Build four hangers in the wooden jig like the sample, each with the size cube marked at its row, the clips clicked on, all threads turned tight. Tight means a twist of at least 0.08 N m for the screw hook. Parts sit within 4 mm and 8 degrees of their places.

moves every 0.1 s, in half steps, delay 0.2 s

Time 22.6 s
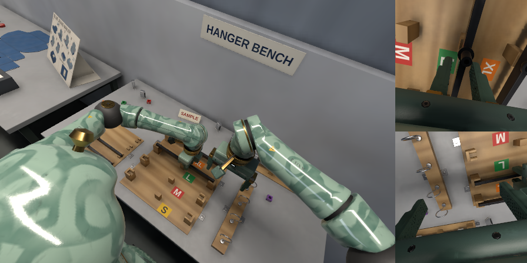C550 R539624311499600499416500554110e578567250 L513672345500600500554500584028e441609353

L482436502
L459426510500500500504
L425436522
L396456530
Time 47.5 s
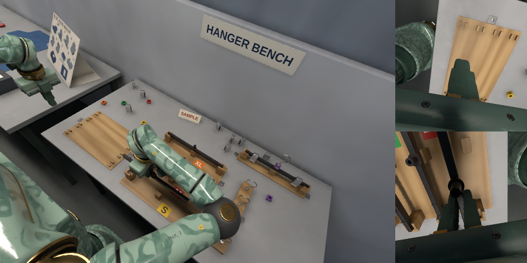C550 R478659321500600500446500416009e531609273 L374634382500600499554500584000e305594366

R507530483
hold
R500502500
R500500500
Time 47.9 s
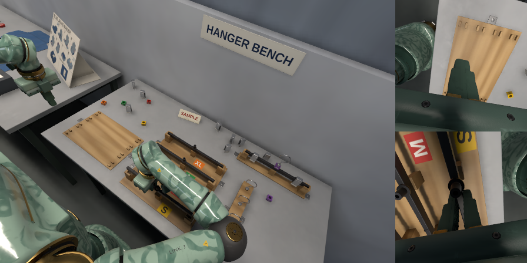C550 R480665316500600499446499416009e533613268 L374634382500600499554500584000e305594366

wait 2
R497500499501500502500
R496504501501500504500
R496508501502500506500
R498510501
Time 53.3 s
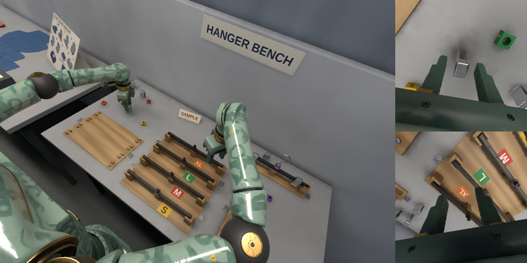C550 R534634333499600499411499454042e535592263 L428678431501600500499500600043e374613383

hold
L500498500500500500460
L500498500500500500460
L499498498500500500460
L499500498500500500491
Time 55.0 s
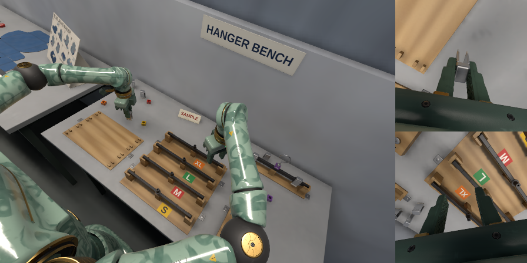C550 R534634333499600499411499454042e535592263 L439662398501600501517499598017e368604386

L542482376498518501500
L540482376500518500500
L541484378500520500500
L541488378498520501500
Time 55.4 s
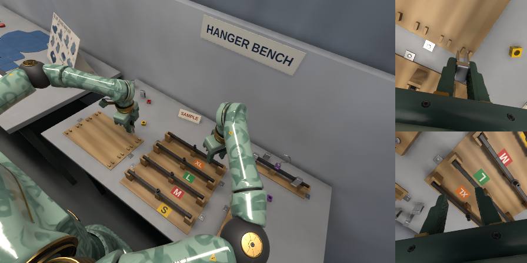C550 R534634333499600499411499454042e535592263 L448658372500600501531499595017e378600384

L540490376498520501500
L540492381497518499500
L537496386499518498500
L531504405500516500500
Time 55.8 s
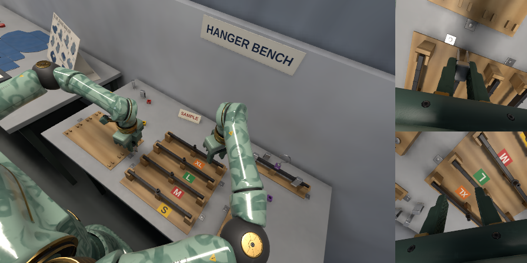C550 R534634333499600499411499454042e535592263 L456656346500600500545500589017e394596377

L522512429500512500500
L512512460
L504508486
L501502497
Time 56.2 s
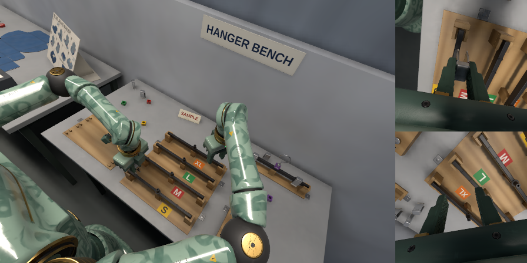C550 R534634333499600499411499454042e535592263 L462657327500600501554500584017e405597370

hold
hold
hold
L498504501
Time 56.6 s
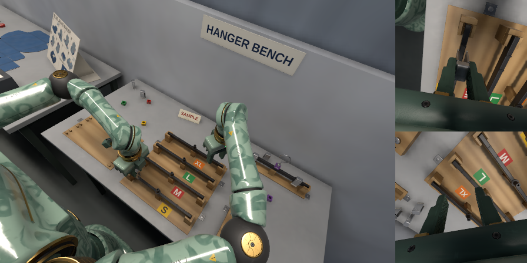C550 R534634333499600499411499454042e535592263 L463658327500600500553500585017e405597370

L498508501
L500516500498502501500
L500522500
L500526500500500500500
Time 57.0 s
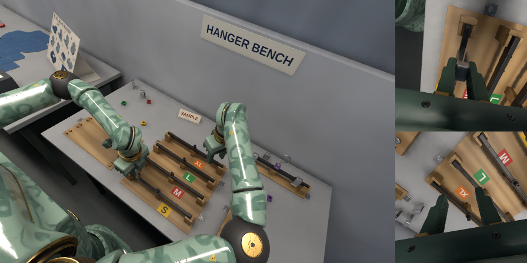C550 R534634333499600499411499454042e535592263 L463659327500600500554500584017e405599370

L498526501
L497526499
L500526500
L500524500
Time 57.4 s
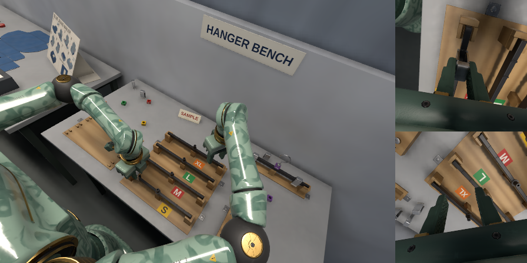C550 R534634333499600499411499454042e535592263 L463665327500600500554500584017e405603370

L500524500
L500524500
L500520500
L500522500e499522498
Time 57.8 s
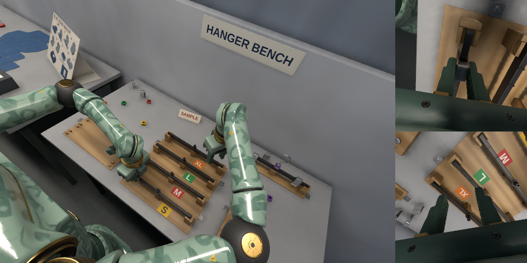C550 R534634333499600499411499454042e535592263 L463670327500600499554501584017e405606370

L500526500e497526499
hold
hold
L500512500
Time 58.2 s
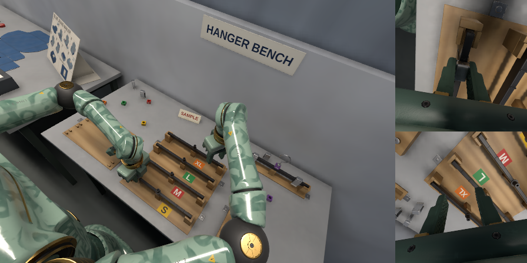C550 R534634332499600499411499454042e535592263 L463671327500600500554500584017e405607370

L500500500500500500519
L499498498
L499496498
hold
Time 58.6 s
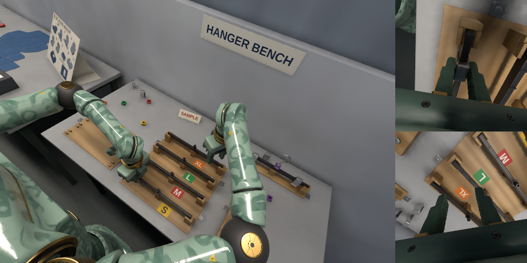C550 R534634333499600499411499454042e535593263 L463671327500600500554500584036e405607370

L499492498
L500470500
L495446504
L477448531500498500500
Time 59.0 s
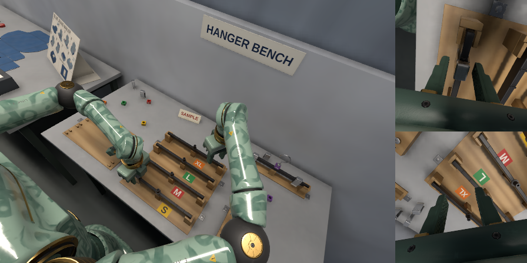C550 R534634333499600499411499454042e535592263 L463669327500600500554500584036e405605370

L454464562500496500506
L438480585500494500500
L431486595500494500500
L428490599e396506542
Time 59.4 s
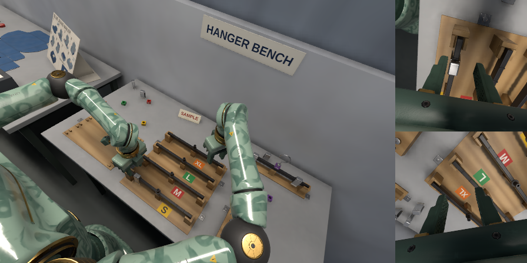C550 R534634333499600499411499454042e535592263 L456660336501600500552500585042e393599378

L426494599501496502500
L424498600501494502500
L427498601501494502500
L427498601501494502500
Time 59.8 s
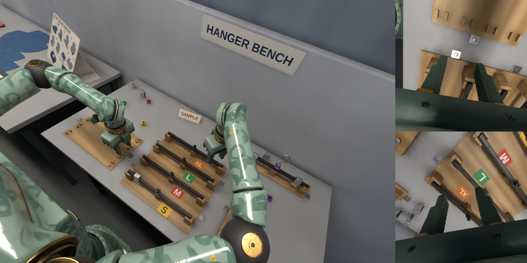C550 R534634333499600499411499454042e535592262 L441658357501600500549500587042e371600385

L427498601501494502500
L426498599500494500500
L428500599500496500500
L428500599501496502500
